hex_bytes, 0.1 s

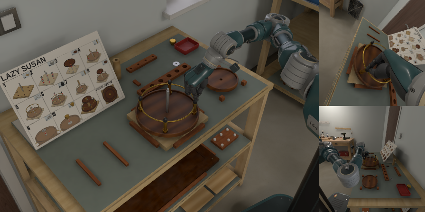R 133 922 979, -1 100 0, -89 -1 -46, 0, tips 13 45 123, 24 47 125, 6 43 72, -10 40 64, -21 39 58. Base. Camera 1066, 0 70 71, 100 0 0

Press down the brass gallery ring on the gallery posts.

800800800800800800FFF7F17C28157F184B8248008017E38018007E58008017EA800800800
